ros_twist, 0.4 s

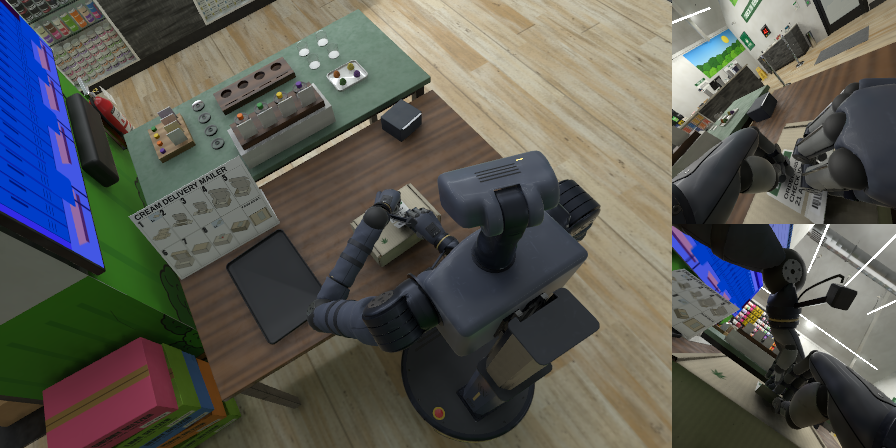R 406 -24 906, 78 13 -62, 61 10 79, 2, tips 15 37 124, 21 55 124, 4 53 124, -12 51 121, -27 53 109. L 474 -23 893, 12 -13 -98, -67 72 -18, 0, tips 13 -61 116, 20 -46 122, 4 -45 122, -12 -51 122, -28 -53 109. Base. Camera -156 301 2111, 50 -9 -86, -49 -85 -19

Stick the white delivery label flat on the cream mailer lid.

right_twist: {linear: {x: 0.000, y: 0.000, z: 0.000}, angular: {x: 0.00, y: 0.00, z: 0.00}}
right_gripper: {position: 0.027}
right_thumb: {thumb_x: -0.002, thumb_y: -0.032, thumb_z: 0.001}
right_index: {index_x: 0.000, index_y: 0.019, index_z: 0.003}
right_middle: {middle_x: 0.000, middle_y: 0.021, middle_z: 0.002}
right_ring: {ring_x: 0.000, ring_y: 0.027, ring_z: 0.002}
right_little: {little_x: 0.000, little_y: 0.032, little_z: 0.000}
left_twist: {linear: {x: 0.000, y: 0.000, z: 0.000}, angular: {x: 0.00, y: 0.00, z: 0.00}}
left_gripper: {position: 0.000}
left_thumb: {thumb_x: 0.000, thumb_y: 0.000, thumb_z: 0.000}
left_index: {index_x: 0.000, index_y: 0.000, index_z: 0.000}
left_middle: {middle_x: 0.000, middle_y: 0.000, middle_z: 0.000}
left_ring: {ring_x: 0.000, ring_y: 0.000, ring_z: 0.000}
left_little: {little_x: 0.000, little_y: 0.000, little_z: 0.000}
cmd_vel: {linear: {x: 0.000, y: 0.000}, angular: {z: 0.000}}
